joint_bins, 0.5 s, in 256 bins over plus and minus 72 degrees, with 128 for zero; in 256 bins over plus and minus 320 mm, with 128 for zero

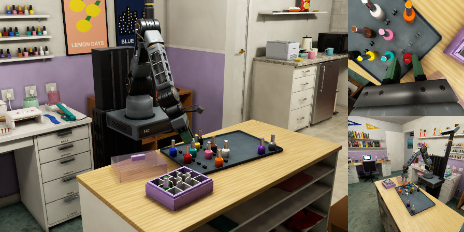R joints 18 24 119 45 32 82, 494 -65 115, 31 29 -90, 68 -73 0, 29. Torso joints 577. Base. Camera 1461 -971 622, -72 62 -30, 65 76 0

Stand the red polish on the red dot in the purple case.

128 136 129 139 122 115 79 128 128 128 128
